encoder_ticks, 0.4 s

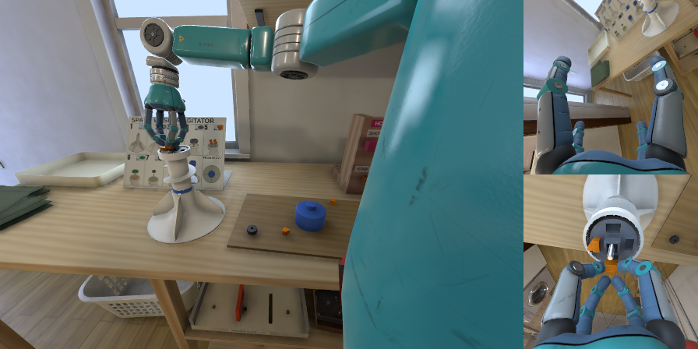R joints 69 53 -55 68 -85 91 37, 554 -298 253, -5 25 -97, -99 14 9, 15, tips 0 -18 123, 18 0 122, 0 11 119, -10 0 119. L joints 0 100 22 143 -94 38 -69, 383 254 457, 70 -53 -48, -66 -74 -15, 126, tips 0 73 123, 73 0 123, 0 -73 123, -73 0 123. Torso joints 543. Base. Head -57 26. Camera 127 -77 369, 50 -75 -43, -83 -55 0
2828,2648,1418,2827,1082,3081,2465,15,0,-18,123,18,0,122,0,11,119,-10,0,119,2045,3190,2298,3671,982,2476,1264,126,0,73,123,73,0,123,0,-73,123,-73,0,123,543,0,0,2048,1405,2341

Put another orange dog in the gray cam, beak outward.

2824,2649,1418,2831,1078,3075,2465,16,0,-14,121,14,-1,121,0,15,120,-14,0,120,2045,3190,2299,3671,982,2476,1264,126,0,73,123,73,0,123,0,-73,123,-73,0,123,543,0,0,2048,1405,2341
